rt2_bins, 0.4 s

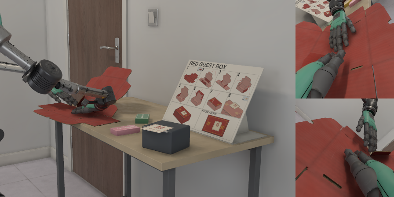R 524 -82 707, -1 30 -96, -10 95 30, 31, tips 55 104 74, 27 144 96, 5 155 100, -17 146 97, -40 122 86. L 483 146 744, 7 -14 -99, -47 87 -16, 30, tips 56 -104 75, 26 -143 97, 4 -153 102, -17 -145 97, -40 -121 88. Base. Camera -251 -1623 1146, 58 80 -18, 81 -59 1

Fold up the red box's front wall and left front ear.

0 128 128 128 128 128 128 214 128 128 128 128 127 128 127 126 129 128 128 128 128 128 128 64 128 124 109 116 132 176 128 128 128 128 128 128 128 128 128 128 128 128 128 128 128 128 128 128
